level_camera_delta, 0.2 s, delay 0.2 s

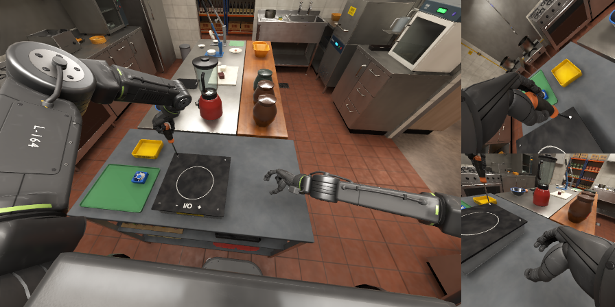R 152 547 275, -52 85 -8, -15 -1 99, 44, tips 12 11 104, 20 67 105, 5 68 105, -8 34 55, -18 33 50. L -271 456 484, 0 100 -1, 100 0 -2, 24, tips 12 -20 104, 20 -55 105, 5 -58 105, -9 -36 47, -18 -35 43. Base. Head 6 51. Camera 720, 0 78 62, 100 0 0

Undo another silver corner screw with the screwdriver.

R500500500500500500501t500500500i500500500m500500500r500500500l500500500 L501481500500500500485t500481494i499506498m500512496r500501500l500500500 B500500500
